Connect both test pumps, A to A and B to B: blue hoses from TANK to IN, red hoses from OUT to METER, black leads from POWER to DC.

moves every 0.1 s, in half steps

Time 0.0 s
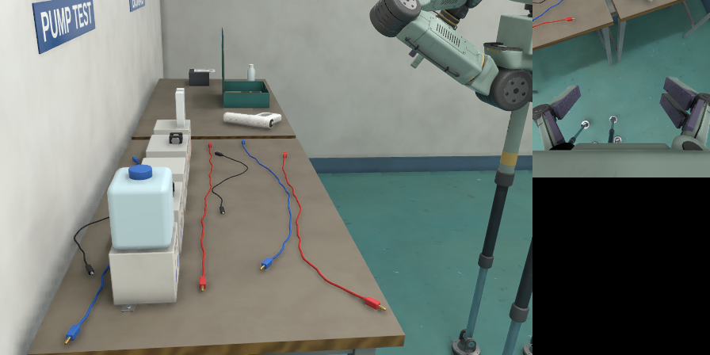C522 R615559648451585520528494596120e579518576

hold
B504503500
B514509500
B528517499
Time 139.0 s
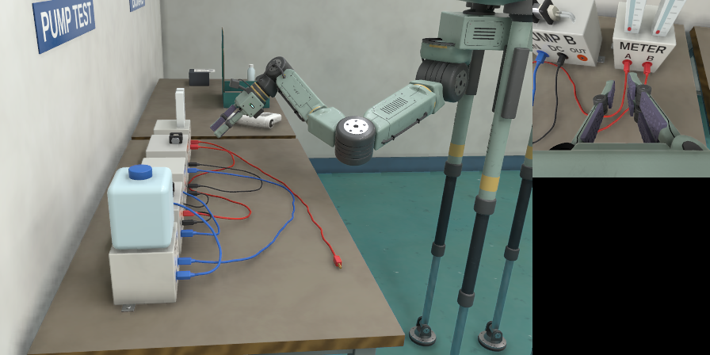C522 R469606610428568487478496598020e555592546

R556498397505466502500e549448425
R555500394503466503500e554448429
R555500394503466503500e556446435
R554500396504468505500e561456441
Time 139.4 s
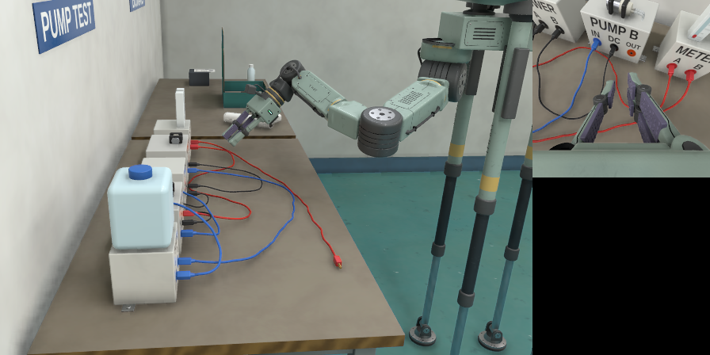C522 R480606589431567472457492590020e566582531

R555500398504468505500e564456447
R556502395503466503500e565458450
R553500399503466503500e565454455
R553500399504468505500e568462462
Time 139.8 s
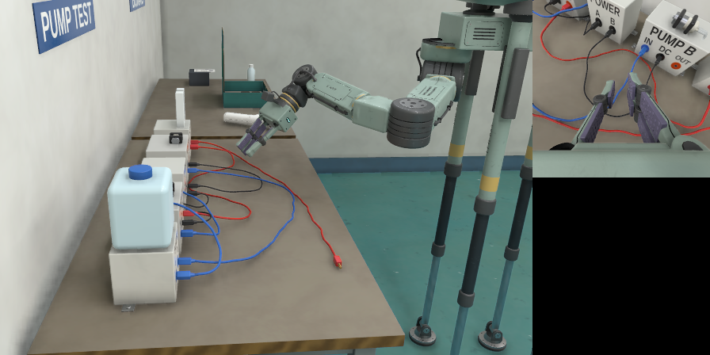C522 R491606568436565459437487577020e580573520

R553500399502468505500e572476465
R556500395502466505500e574470469
R555500398502468505500e573462473
R554500401502468504500
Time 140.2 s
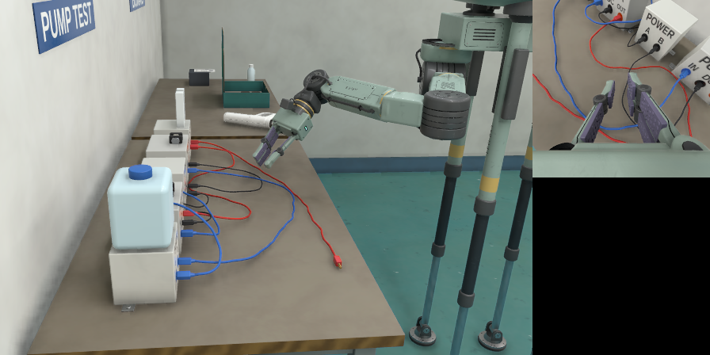C522 R503606547444564447422483561020e596567513

R555500398500468504500
R555498398501466506500
R555500400501468506500e567484487
R555498398501466506500e565462492
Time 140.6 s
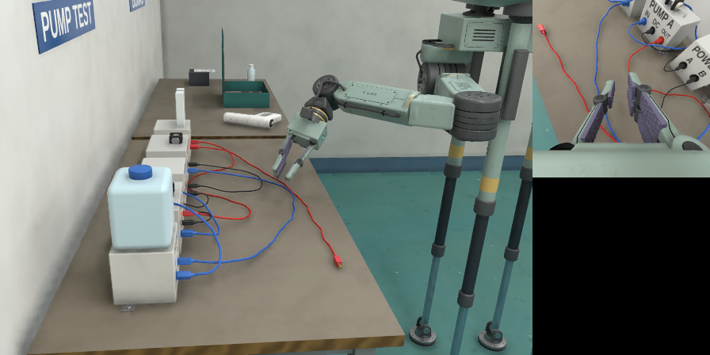C522 R514606526455562436411479541020e611566510

R555498398499466507500e561470494
R555502400501468506500e561492499
R556500397498468505500
R556500402498468505500
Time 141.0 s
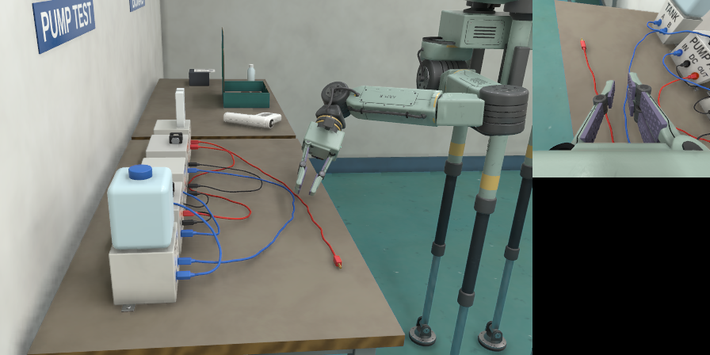C522 R525606505468560427405475520020e624562509

R554498403498468505500
R555500398498466505500
R553504399498468505500
R546514404498472505500
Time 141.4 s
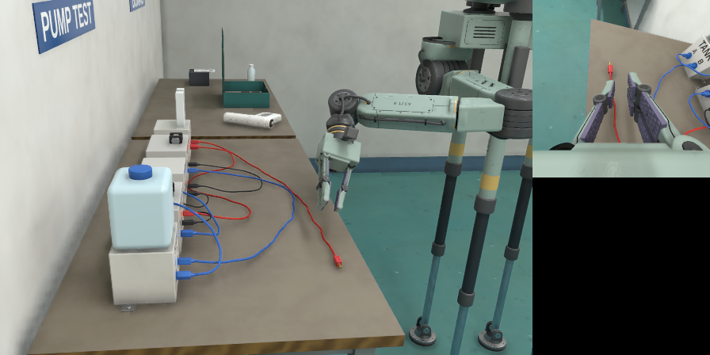C522 R536606484484558420404471498020e633564510

R540522409498474505500
R518530439497484503500
R503532463e496512500
R497522488e496506500
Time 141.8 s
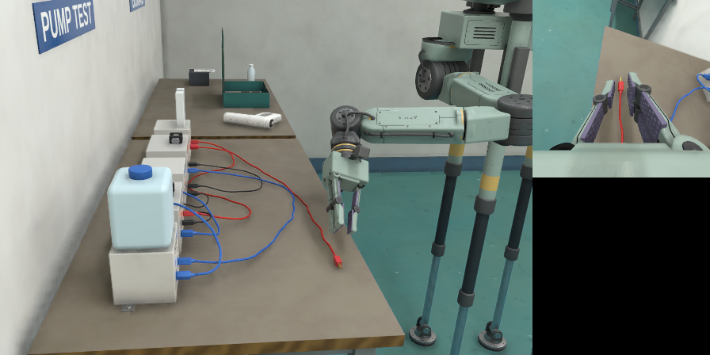C522 R540612473491557419406469489020e635568510

Re500500500
hold
R498500501
R497502499
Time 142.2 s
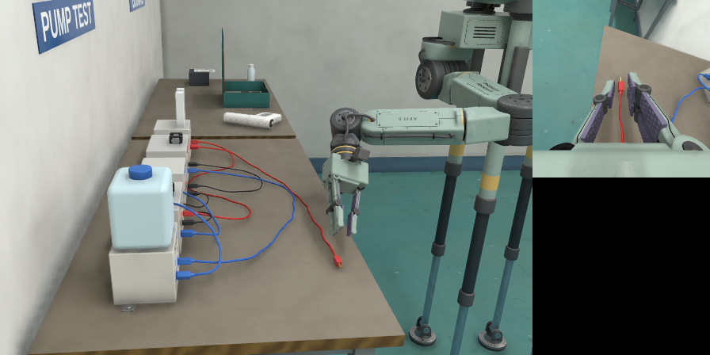C522 R540612472490557418406469489020e635568510

R498510495
R495520489
R492534482
R489540476500502500500
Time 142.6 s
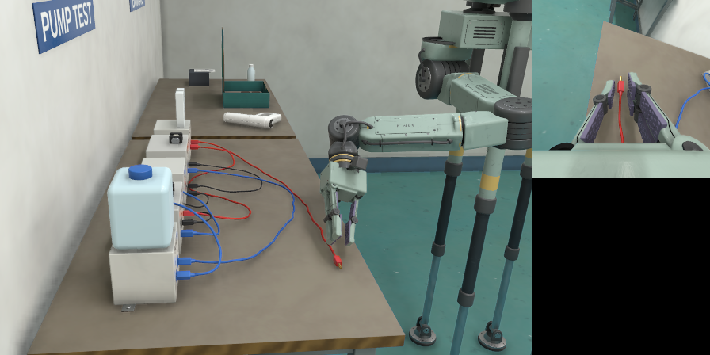C522 R538618469490557419406469489020e634570510

R490536478
R493526485
R495512494
R499504498
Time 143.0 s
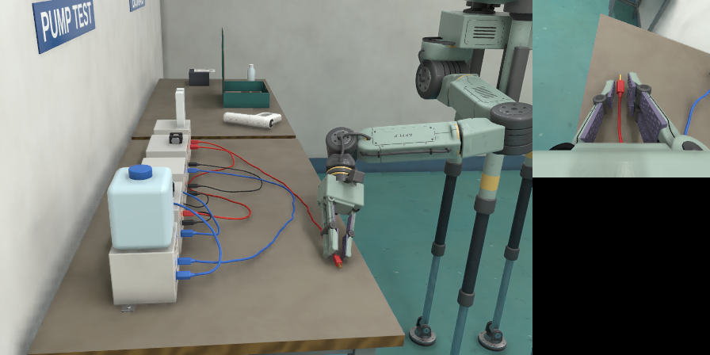C522 R537622467490557419405469490020e632573511

hold
R500500500500500500480
hold
hold
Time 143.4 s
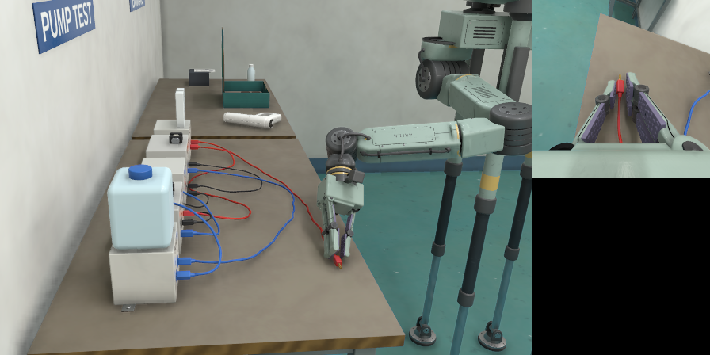C522 R537622467490557419405469490015e632573511

hold
hold
hold
hold
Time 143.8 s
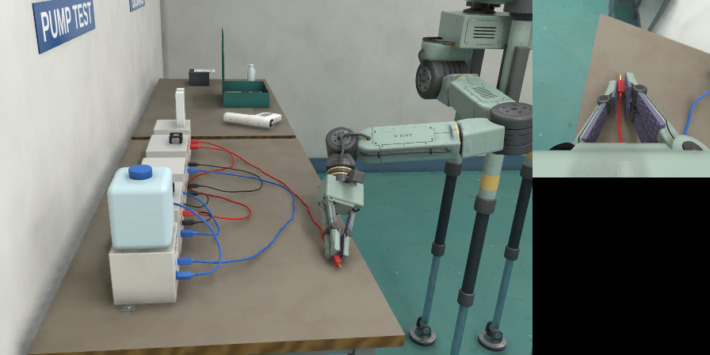C522 R537622467490557419405469490011e632573511

hold
hold
hold
R495484504500504500500
R490464511501508497500
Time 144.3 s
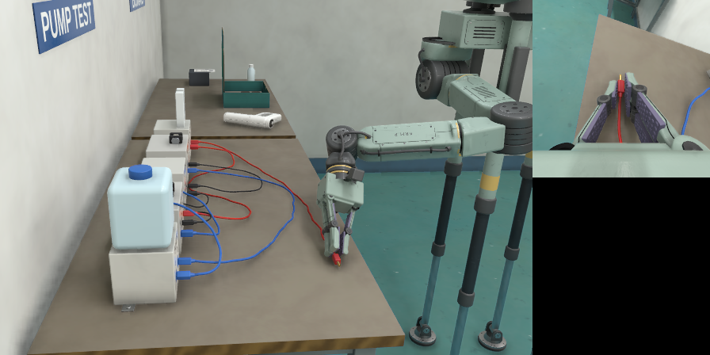C522 R536620467488557419405469492011e632572511

R480436523500516496500
R467420535500522496500e498446496
R456416549500526496500
R447422562499528494500
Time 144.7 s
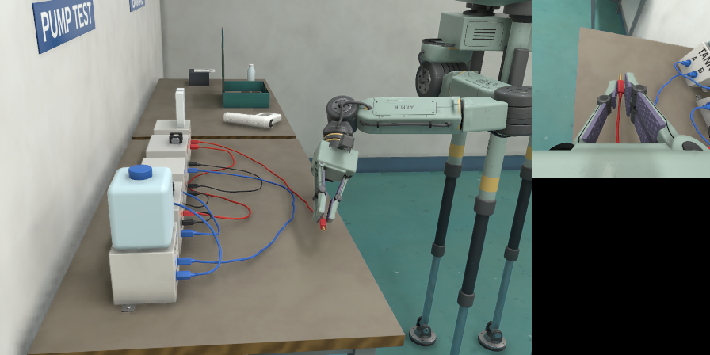C522 R530606474479558421404472505011e632563510

R442436570499528494500
R436446577499530494500
R434454583499530494500
R435456585500530496500
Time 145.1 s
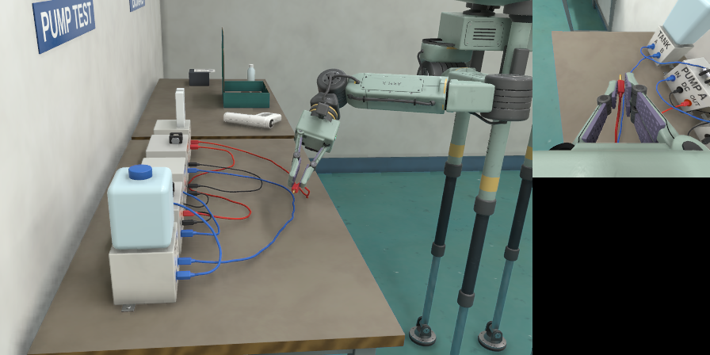C522 R516593492465559427406477527011e625556510

R434456587498530496500e455468503
R435458585498528496500
R435460585498530495500
R435466589498532495500
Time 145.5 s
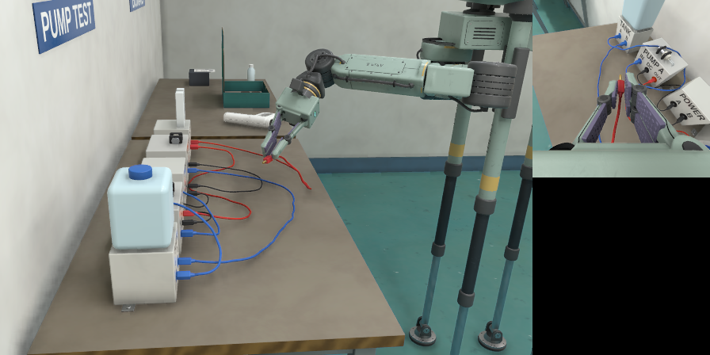C522 R503585510452559435414481547011e615550511

R437470593498532495500
R440478595498532495500
R441486602496534495500e447482513
R445496600497534497500e449486514
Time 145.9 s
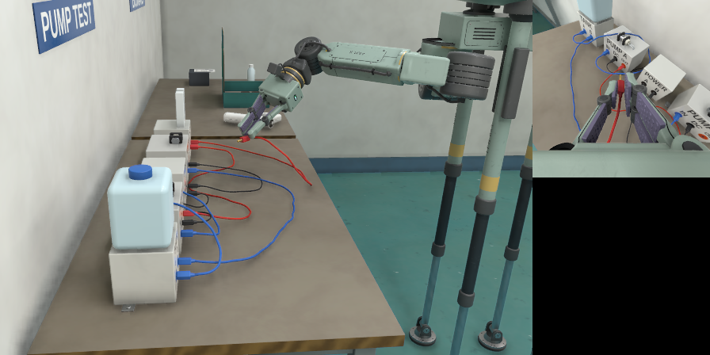C522 R491581530440559446426486566011e604546513

R446502604496536495500
R449504605496536495500
R450504602496536495500
R449506605497536497500
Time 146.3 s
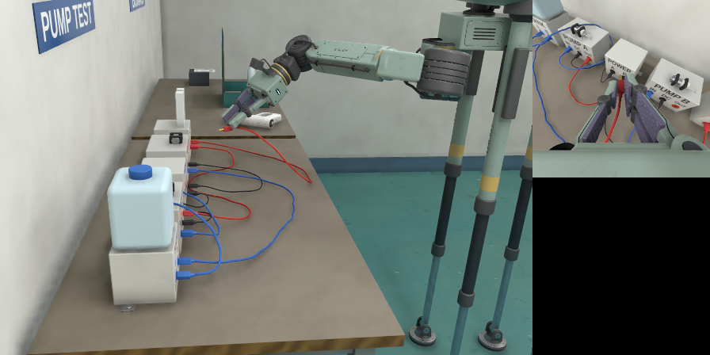C522 R480581551431560460444490583011e593545516

R451512604495536498500
R454524602495536498500e446506522
R462540599493538499500
R470558593493536499500
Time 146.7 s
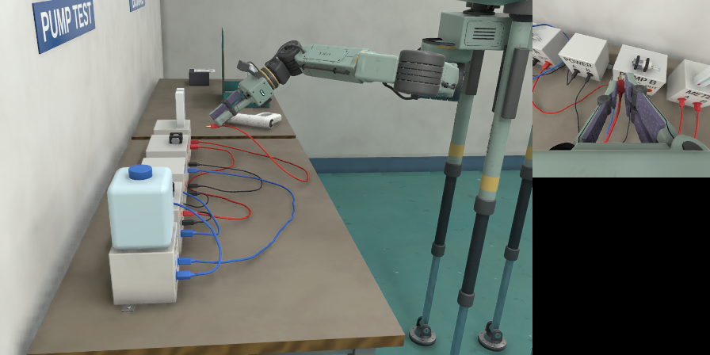C522 R471588572423560476467495594011e582546521

R481576583495534498500
R487584572496530500500
R485590558496524500500e472546511
R478590543496518500500
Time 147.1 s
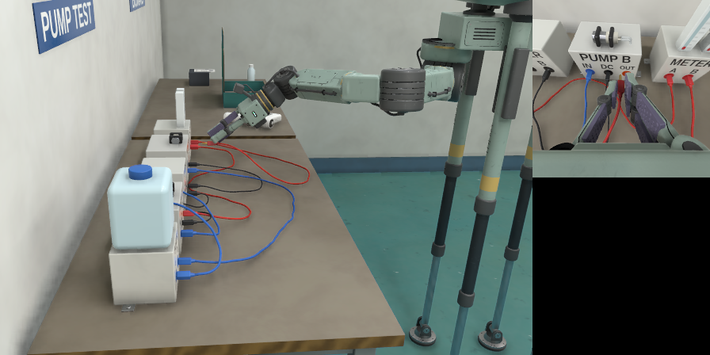C522 R468605586420559489486499599011e574556524

R474570521498512501500
R475548507500506500500
R484520499
R495506498
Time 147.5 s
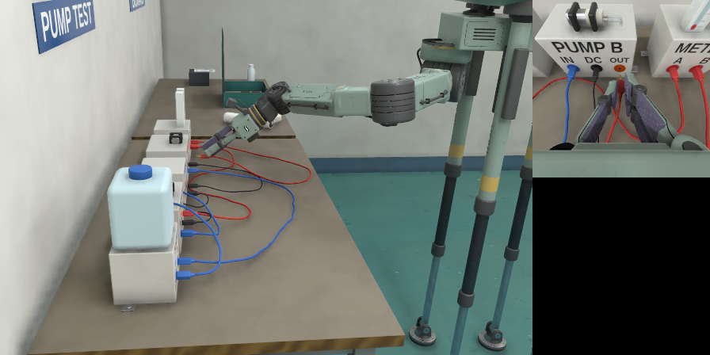C522 R463614588420559492490500600011e571562526

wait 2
R500500500
hold
R496502500
R488506497
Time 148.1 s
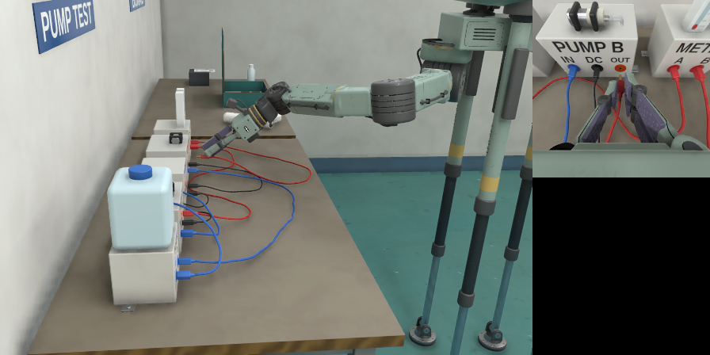C522 R463614588420559492490500599011e571563526

R480508494500502500500
R476508496
R476504496500502500500
R479502497e487496506
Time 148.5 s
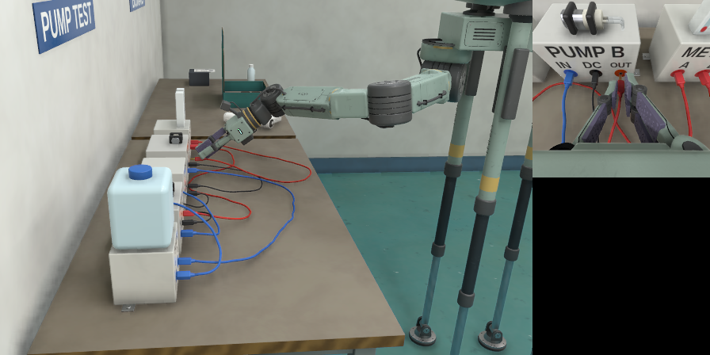C522 R459615587420560493491500600011e569564527

R479500497e489496505
R475500494499498503500e488502508
R471502494499498507500e490508507
R467502491e490508507
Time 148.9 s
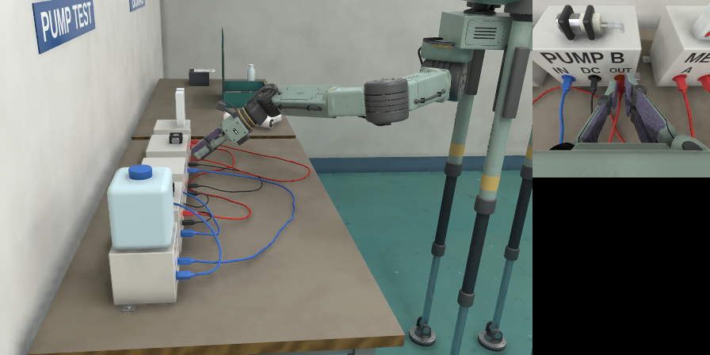C522 R456615587420560493491500600011e567563528

R465502490499500507500e489510505
hold
R480502494
R497502497500500500500
